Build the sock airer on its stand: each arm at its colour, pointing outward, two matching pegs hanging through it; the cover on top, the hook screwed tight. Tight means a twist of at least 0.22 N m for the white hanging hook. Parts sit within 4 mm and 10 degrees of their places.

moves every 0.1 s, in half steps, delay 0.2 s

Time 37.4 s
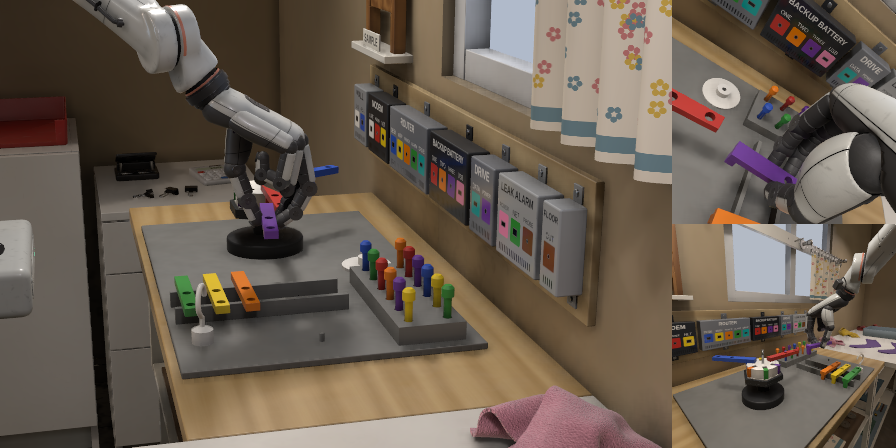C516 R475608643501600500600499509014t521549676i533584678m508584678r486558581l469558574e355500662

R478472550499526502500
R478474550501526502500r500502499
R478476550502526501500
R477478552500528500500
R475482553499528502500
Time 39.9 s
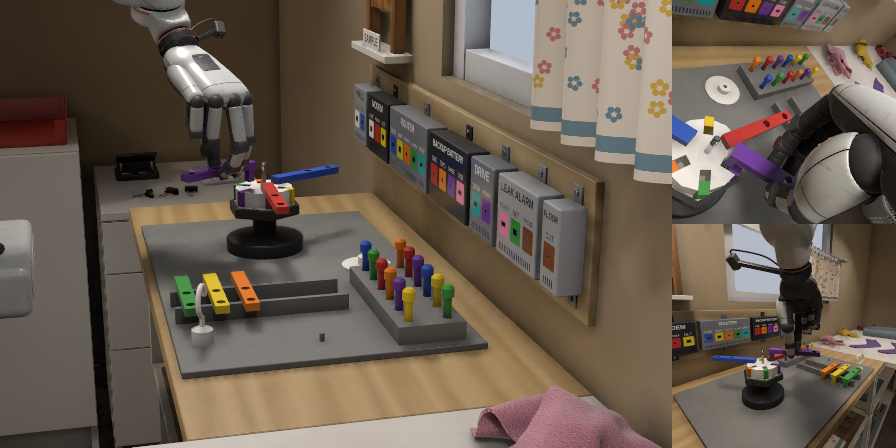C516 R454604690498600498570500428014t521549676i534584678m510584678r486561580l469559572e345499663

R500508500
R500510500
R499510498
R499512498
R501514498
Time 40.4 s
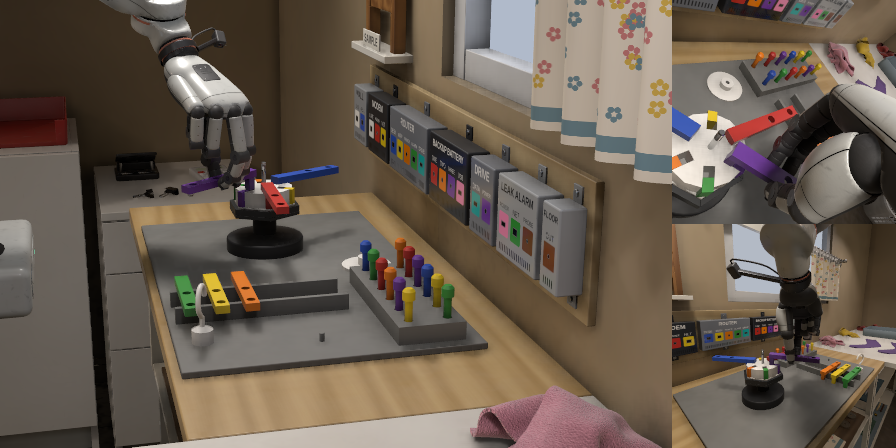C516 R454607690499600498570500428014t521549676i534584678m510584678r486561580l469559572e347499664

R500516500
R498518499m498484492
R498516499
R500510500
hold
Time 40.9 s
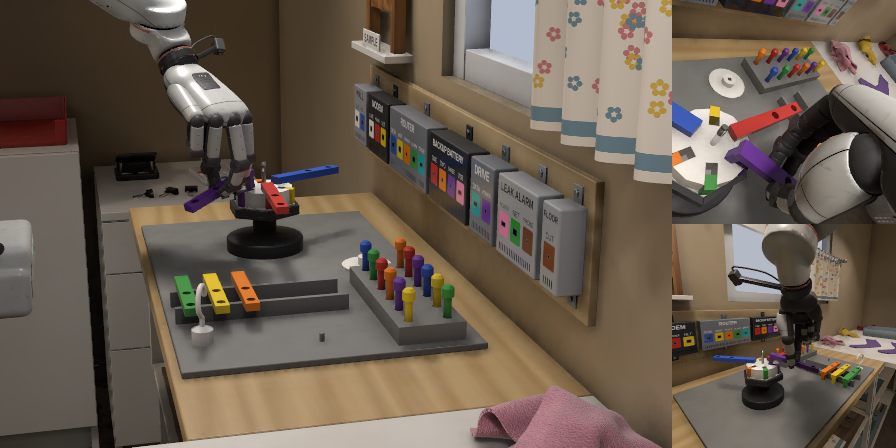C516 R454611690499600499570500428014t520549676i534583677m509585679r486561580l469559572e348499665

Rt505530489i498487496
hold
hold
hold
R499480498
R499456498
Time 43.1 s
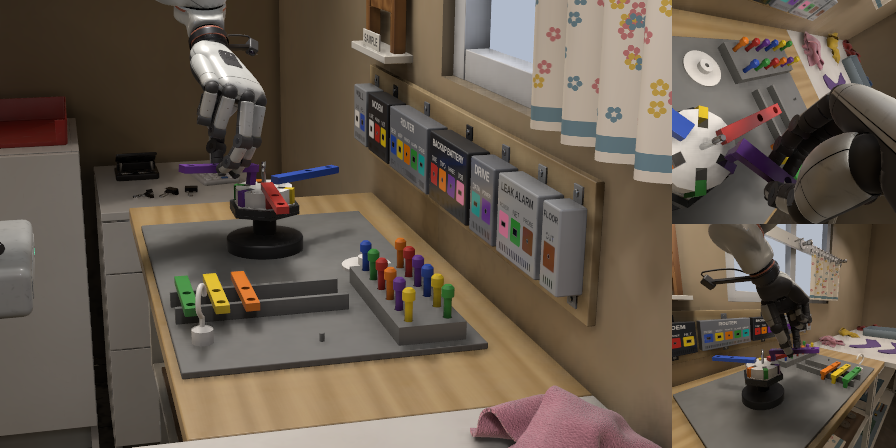C516 R454604691478595478563497422014t521549676i534584678m509584678r486561580l469559572e364501675

R499510498
R499510498
R499512498
R498514499
R498518499
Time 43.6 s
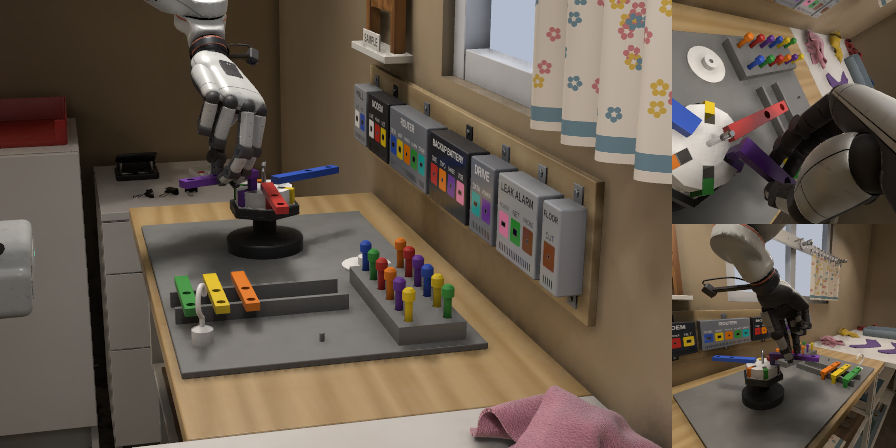C516 R454607690479595479563497422014t521549676i534584678m509584678r486561580l469559572e365501675

R500518500
R501518498
R499516498
hold
R498504499
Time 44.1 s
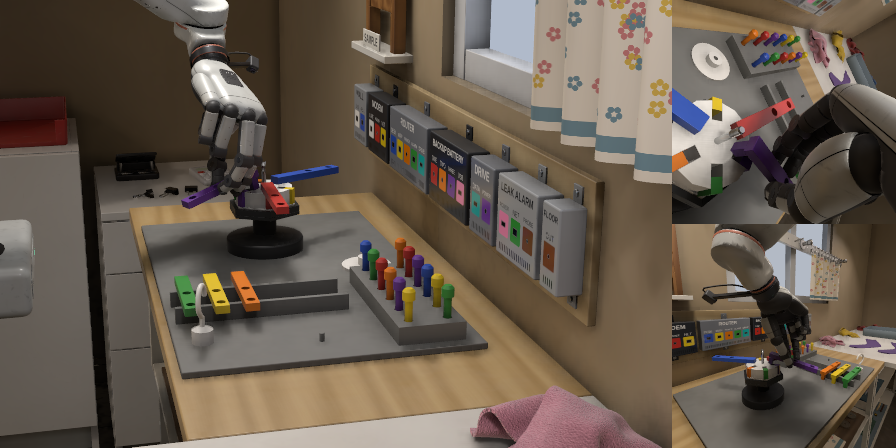C516 R454610691479595479563497423014t521549676i534583678m509584678r486561580l469559572e366502676

hold
hold
R501476498
R501452498
R499442498
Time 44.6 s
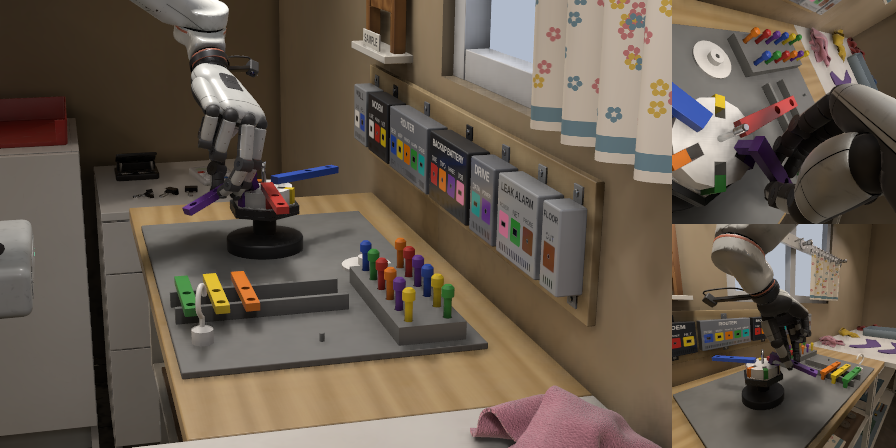C516 R454612691479595479563497422014t521549676i534583678m509584678r486561580l469559572e366502677

R499444498
R499464498
hold
hold
hold
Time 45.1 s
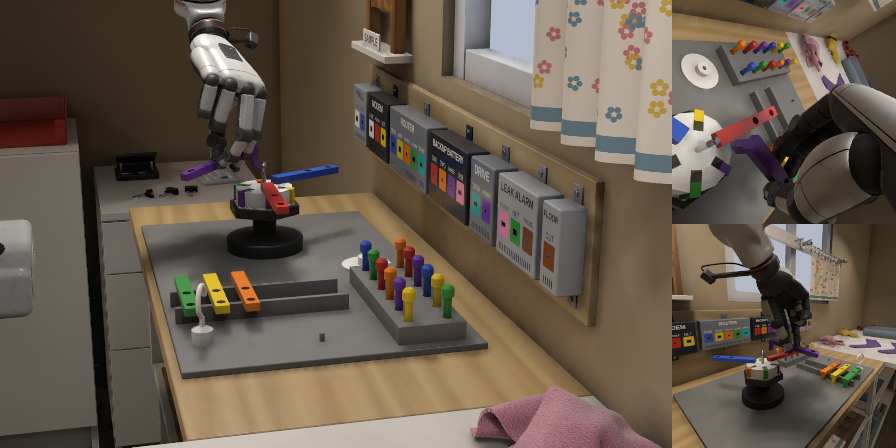C516 R454599691479595479563497423014t522549676i534584678m509584678r486561580l469559572e362501674

hold
hold
R502506501494496515500
R505514504488492528500
R507518504485490531500
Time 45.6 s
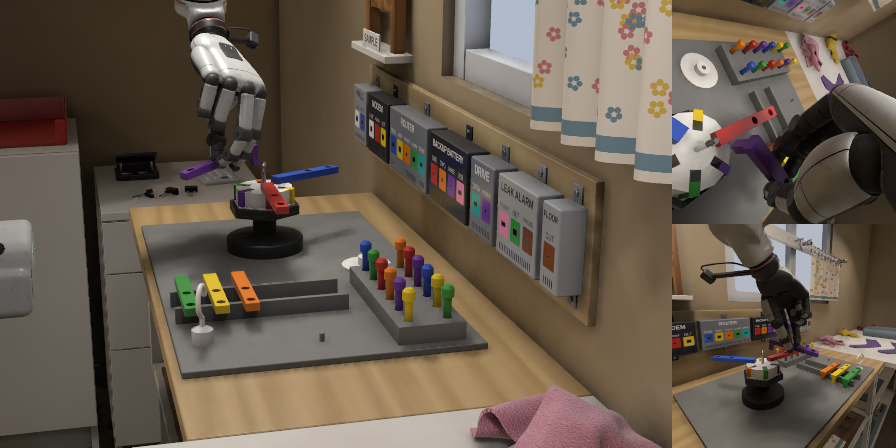C516 R454599690478595478563497423014t522549676i534584678m509584678r486561580l469559572e362501674

R506516502488490530500
R502520501493494519500
R499522498
R497516497
R499512498
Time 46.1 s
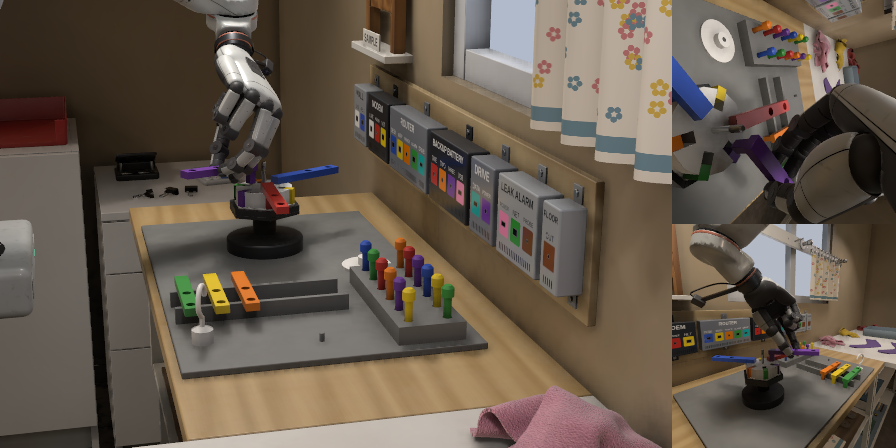C516 R454604691458584466569505427014t522549676i534584678m509584678r486561580l469559572e375505682

R498510499
R498508499
R499510498
R501512498
R500514500
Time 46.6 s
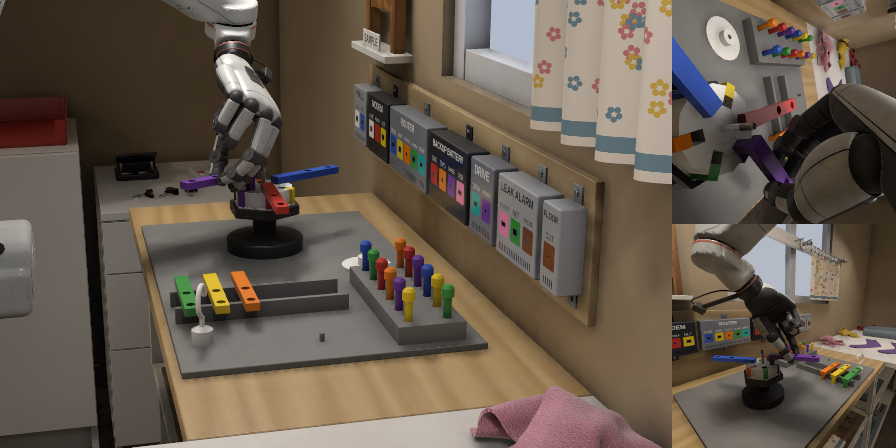C516 R454608691459585466569505427014t522549676i534584678m509584678r486561580l469559572e376506682

R501516502
R501516502
R504512501
R506506502t505530489i498490496
hold
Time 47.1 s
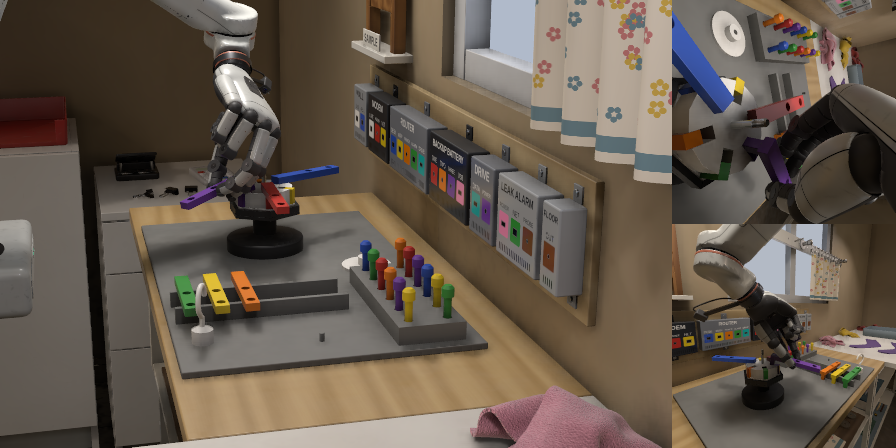C516 R454612690458584466569505427012t520549676i533581677m509584678r486561580l469559572e377506683

hold
hold
R503472503
R503448503
R503436503
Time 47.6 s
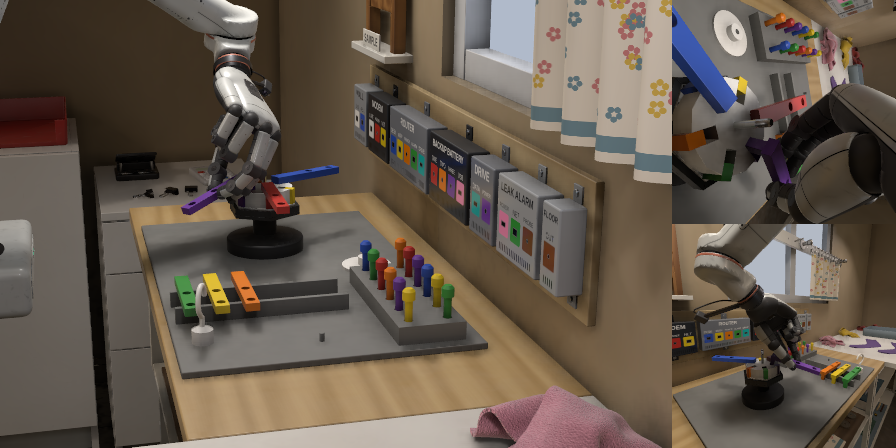C516 R454612690458584466569505427012t520549676i533581677m509585678r486561580l469559572e377506683

R500444500t501525491i498490497m499486494
R499464498t498525490i498490497m499484493
Rt496524490i499492497
hold
hold
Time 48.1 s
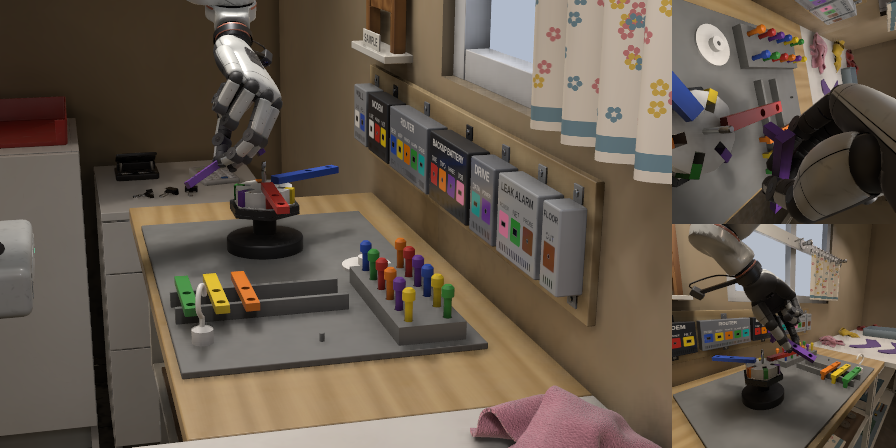C516 R455600691459585467569505428007t526553675i533580677m508584678r486561580l469559572e374505681

hold
Rt495524490
R499498498
hold
Rt494524490i498494498m500483492
hold
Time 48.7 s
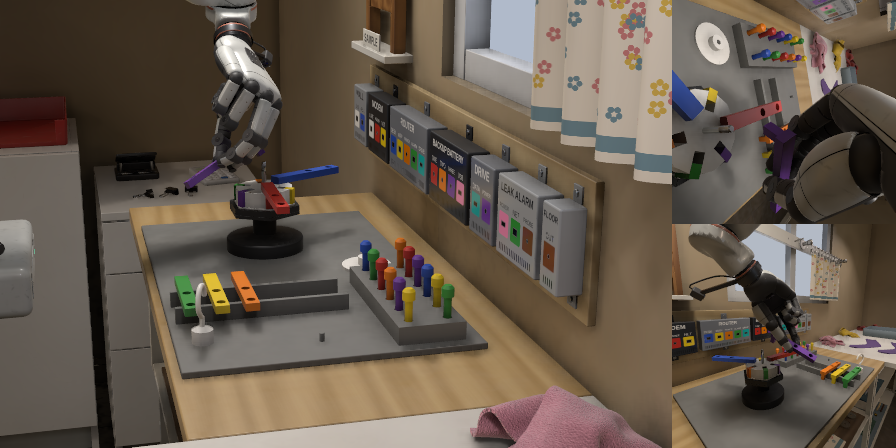C516 R455600691459585466569505427007t526553675i534579676m508584678r486561580l469559572e374505681

hold
R501488490502496501500
R508478479504490499500t493524490
R514478466509480498500
R520486458513472499500
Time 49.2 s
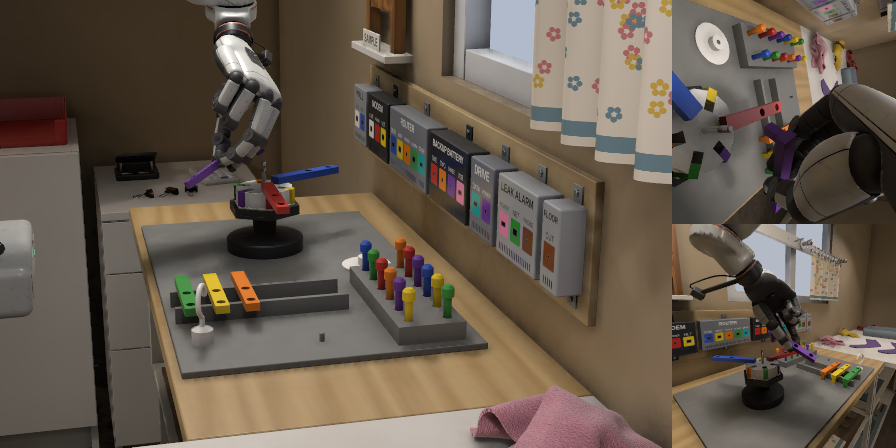C516 R455599690459585466570505428007t525553675i533579676m508584678r486561580l469559572e373504680

R522496450515470500500
R525502449513468499500
R525506449513466497500
R525508449511466497500t493523490i500494498
R523512448511466497500
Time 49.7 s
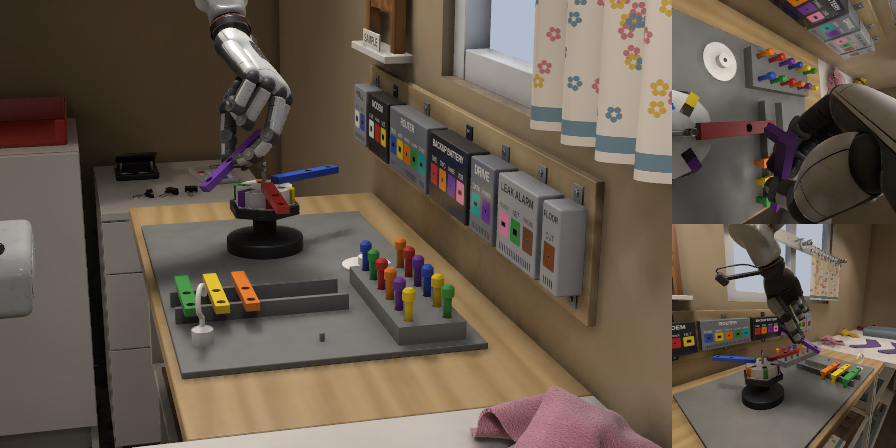C516 R461597679466588466585513448007t523553675i533579676m508585678r486561580l469559572e364501672

R525514449511466497500
R525516447509464496500t494524491i499496499m500481491
R525516447509464498500
R525518447509464498500
R525520447507466498500
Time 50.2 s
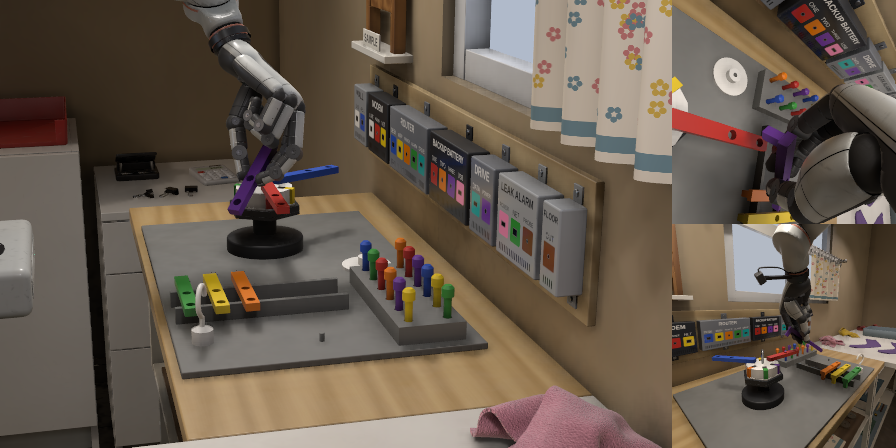C516 R469601666477591466596516479007t521553675i534578676m508586678r486561580l469559572e356500667

R525524449505464497500
R525524449505464497500
R522524450505466497500
R522526450505468497500
R524530451503468497500
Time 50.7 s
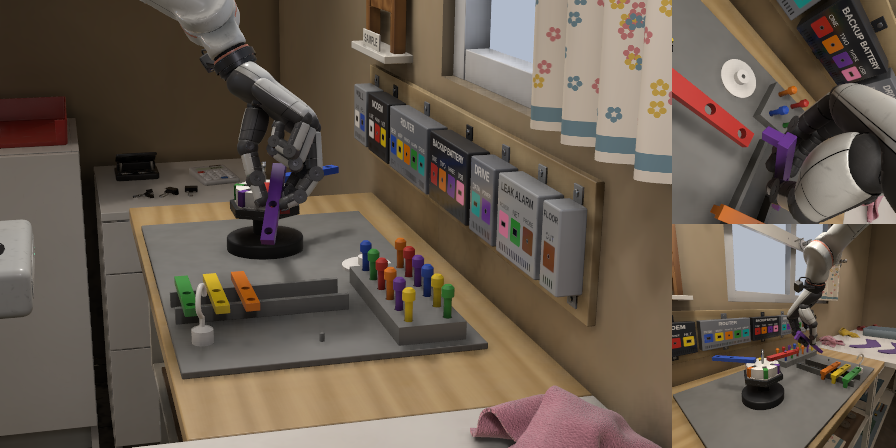C516 R477607652488593466598517514008t521553675i534578676m508586678r486561580l469559572e357500665

R524532453502468499500
R521536454501470498500
R521544456501472498500
R515550467501476498500i499497499m500479490
R507548483
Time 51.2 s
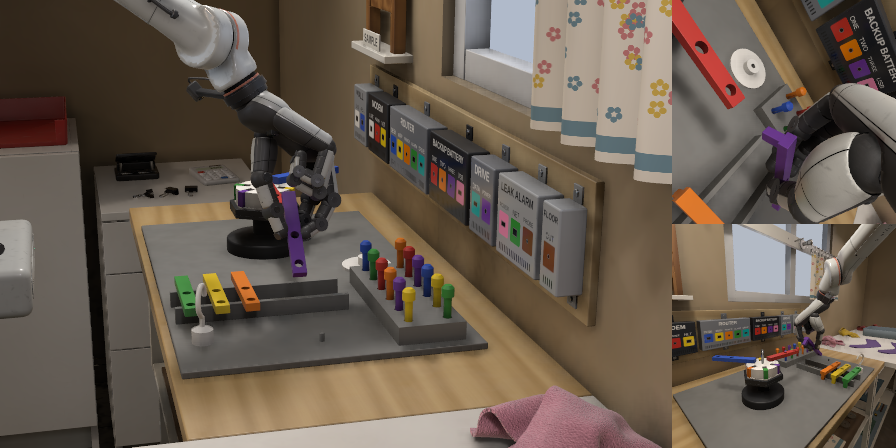C516 R484616639500594466589516543008t521553675i534578676m508586678r486561580l469559572e367501661

R499536496501496498500
R498518499
hold
hold
R498498501
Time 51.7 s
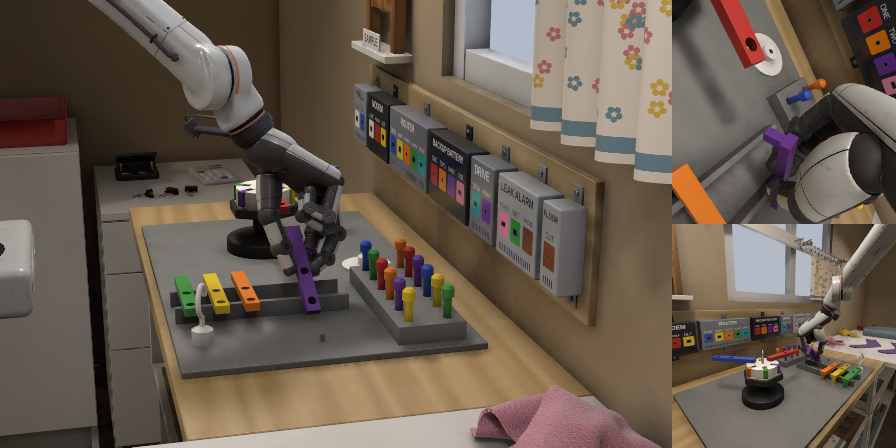C516 R486626634504594467584515552008t521553675i533578676m509586678r486561580l469559572e375504657

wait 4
R499498502
hold
hold
R498500501
hold
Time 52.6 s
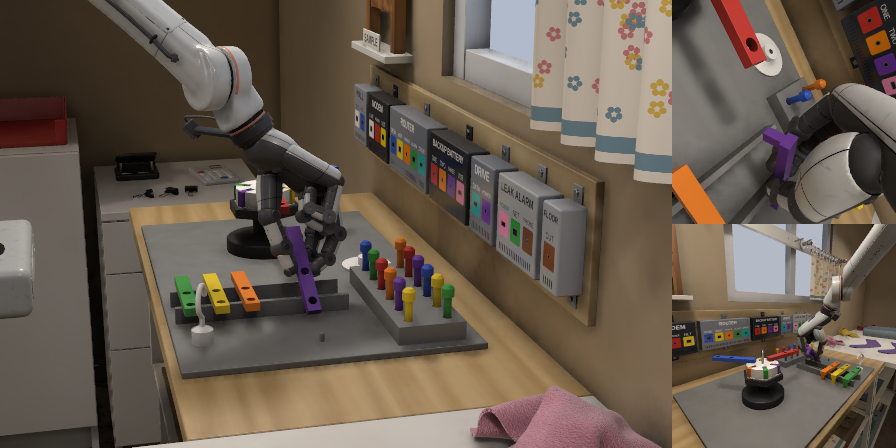C516 R486626635504594467584515552008t521553675i533578676m509586678r486561580l469559572e375504657

Rt496524490i500506500m498478489
Ri499506500
Ri498506500
Rt495522491i498506500
Ri499506500
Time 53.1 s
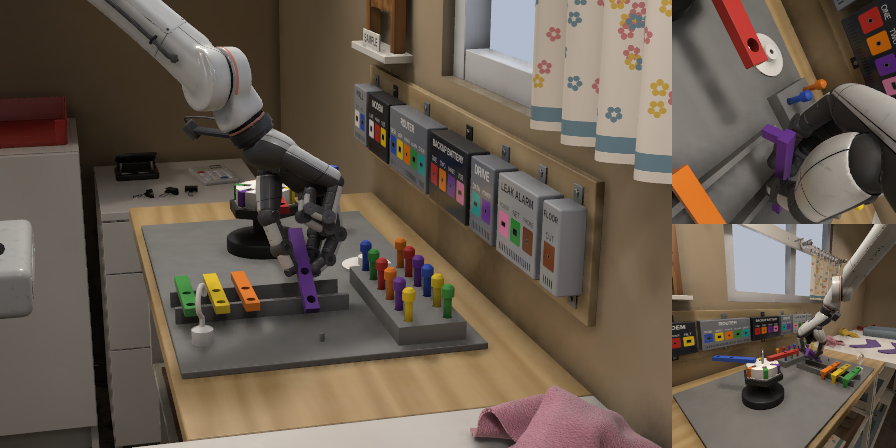C516 R486627635504594467584515552010t521554675i533584677m508586679r486561580l469559572e375504657

Ri501506500
Ri504505500
hold
hold
hold
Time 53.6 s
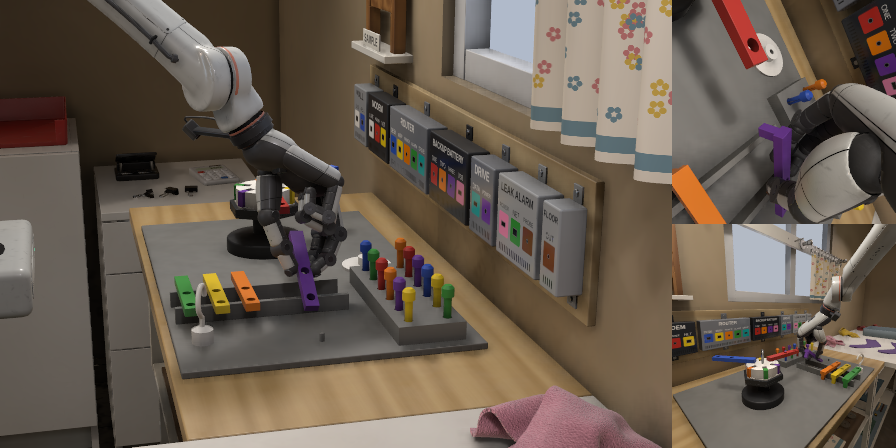C516 R486627635504594467584515552014t521554675i534593677m508587679r486561580l469559572e375504657

R498500499
R498504501
R499508502
R499510502
R498510501
R498510501
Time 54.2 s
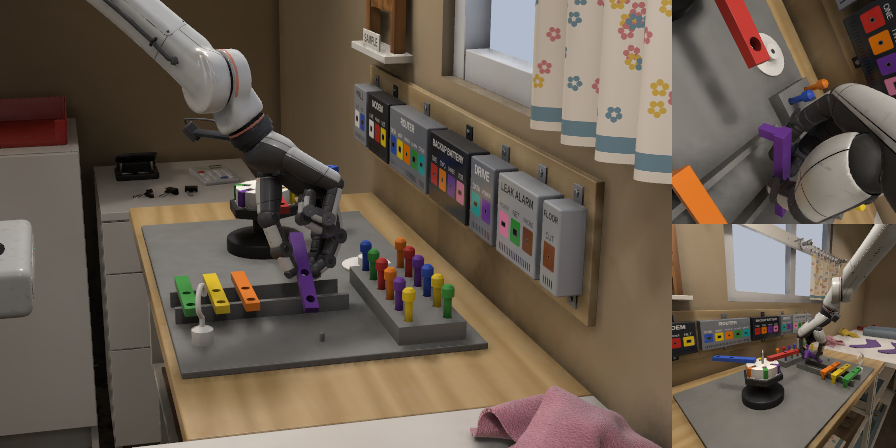C516 R486628635504594467584515552014t521554674i536594677m508587679r486561580l469559572e375504657

R498512501
R498512501
R498510501
R498508499
R498508499
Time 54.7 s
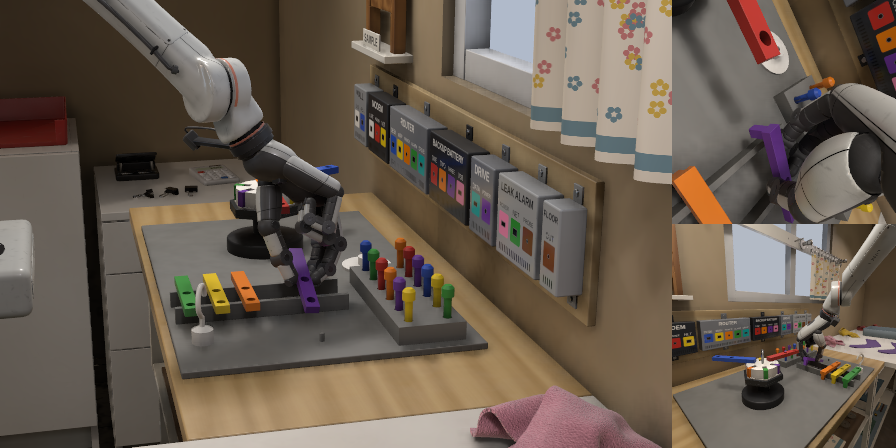C516 R486631635504594466584515552015t521554675i536594677m508586678r486561580l469559572e377504657

hold
R498504501
Ri500506499
Ri499506499
Ri498506499m500486494
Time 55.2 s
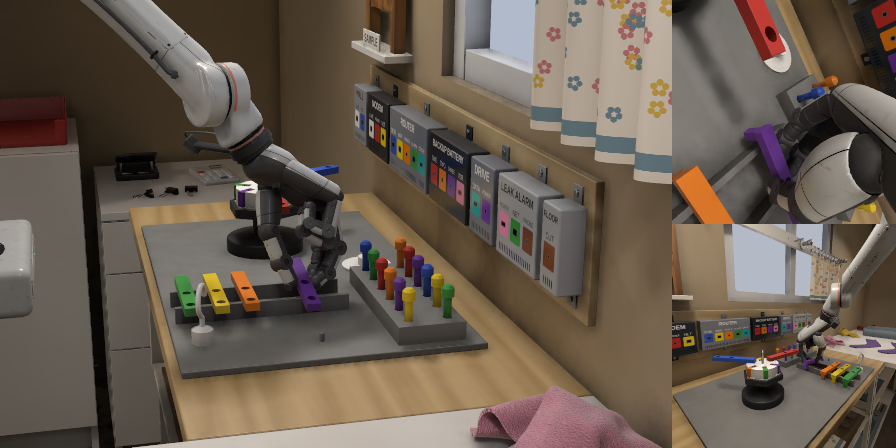C516 R486632635505594466584515552015t521554675i536595677m508586678r486561580l469559572e377505657

Ri500503499
R500504500i501500499
R500506500t496520492m500484493
Ri501498500
Rm500487495
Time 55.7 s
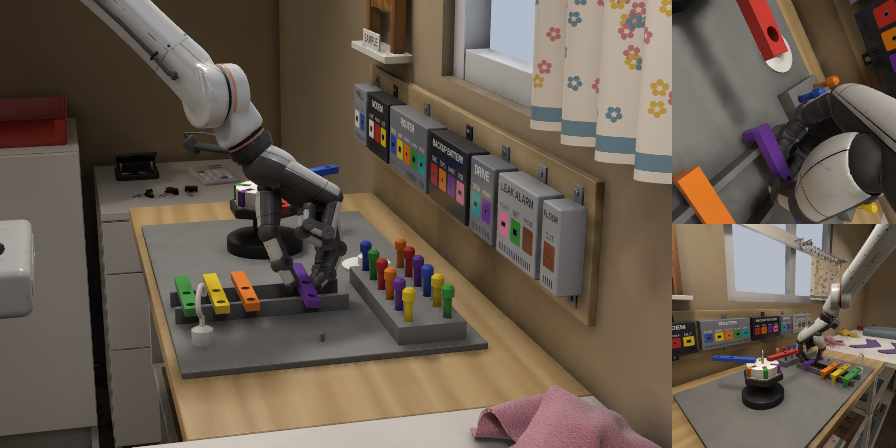C516 R486633635505594466584515552017t520556674i535601675m508588679r486561580l469559572e378505657

Ri501498501
hold
Rt499492500m500502500
Rt499486500m500503499
Rt500487500i500499499m500503499
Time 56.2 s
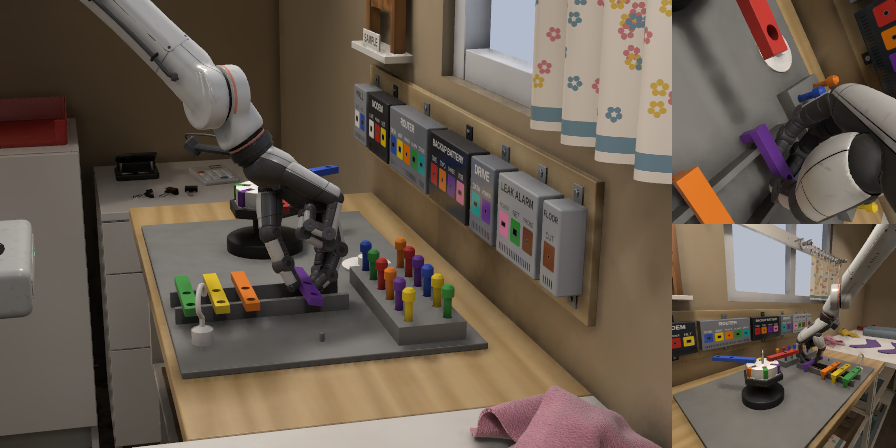C516 R486633635505594466584514552016t520557674i536599676m508590680r486561580l469559572e378505657

Rt500489501i500502499
Rt500501501i501505499m500499501
Rt500505500i501507499
Rt500507500i501508500
Ri502508502
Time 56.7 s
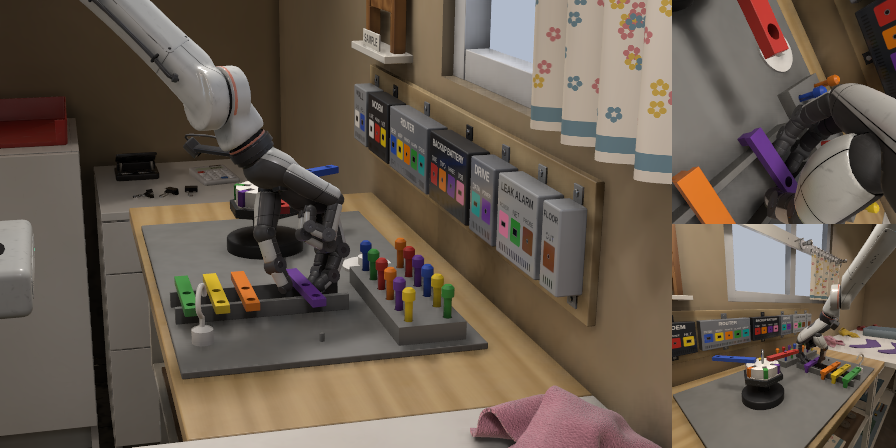C516 R486633635504594467584515552032t519542674i535598674m508593679r486561580l469559572e378505657

Ri501505502
Rt500501500i501501502
Ri501499502
Ri502497502
hold
Ri502498500
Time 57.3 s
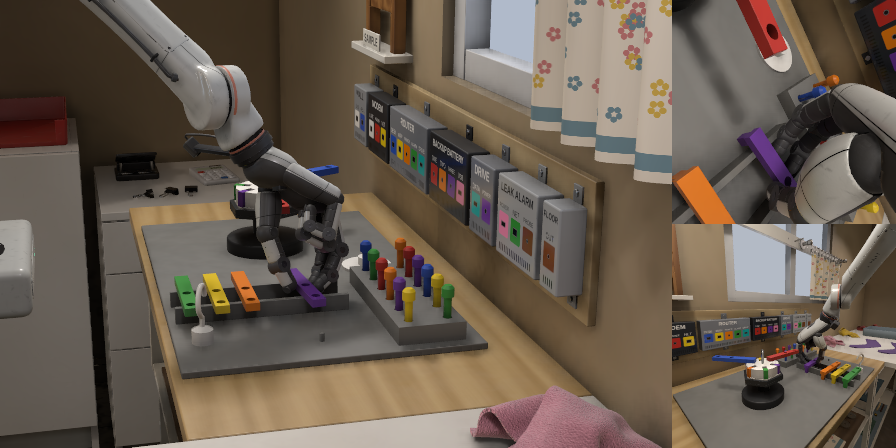C516 R486633635505594467584514552025t519549674i536600676m508591680r486561580l469559572e378505656

R496496501i501502499
R496488501i500506499
R498476501i499506499
R500468500t500499500i497504499
R500476500t499495501i496499501m499501499
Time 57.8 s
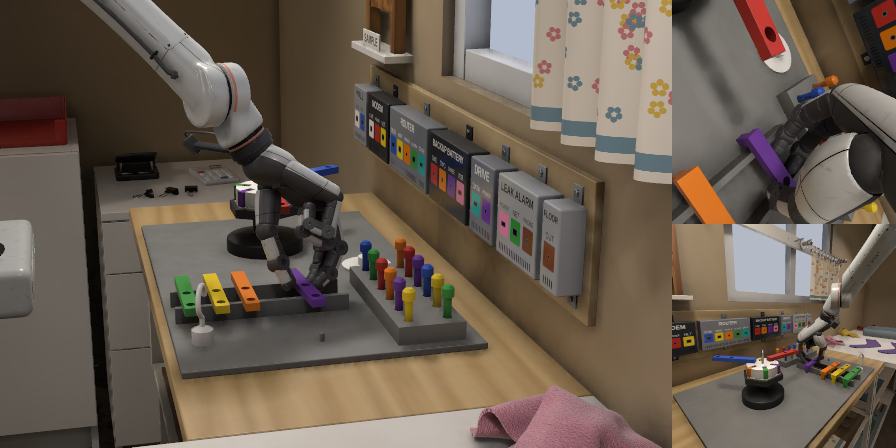C516 R486631635504594467584515552026t519549674i536602675m508591680r486561580l469559572e377504657

Rt499493502i496495501m498502499
R498498499i496495501m498502499
Rt499496501i497496501
Rt500497500
Ri500500501
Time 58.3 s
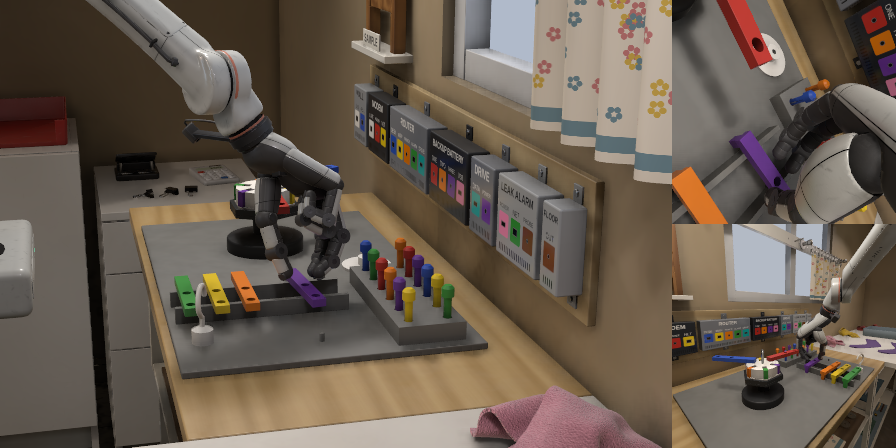C516 R486628635504594467584515552031t518543676i531598676m506593679r486561580l469559572e375504657

R500496500504502501500t503503500i504500501m503496499r500496514l501496513
R501492498511508499500i504495501
R502486494519514499500i503491501
R502482492525516499500t502505499i500498500m500497499r500500503l501500502
R504480493527518499500t501500501i500499500m500499501r500500501l501500500
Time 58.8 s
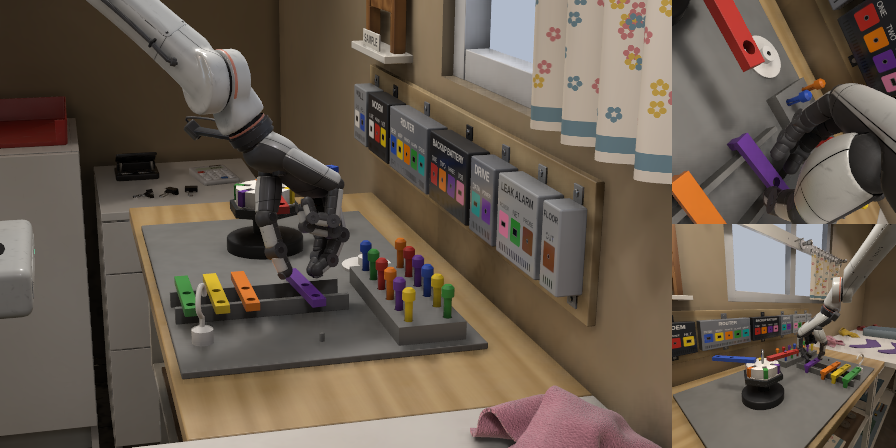C516 R486627635503596472586512550027t521544676i534595678m509590678r486557592l469555584e375504657

R502480492527520499500t501500500i500497499m500499500
R502482492525518501500t501508497i499491498m500496498r500500498l500501498
R502486494520514502500t500499500i500497500m500501500r500500501l500501500
R501490496514510502500r500500501l500500501
hold
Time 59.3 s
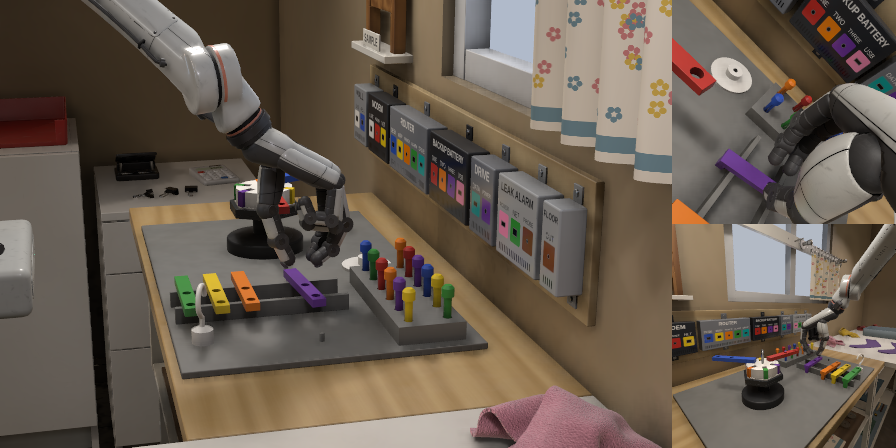C516 R487622635500600495593501536016t522549675i533587677m509586676r486557593l470556583e376504654

hold
hold
R496518501501500498500
R495536503
R495540503
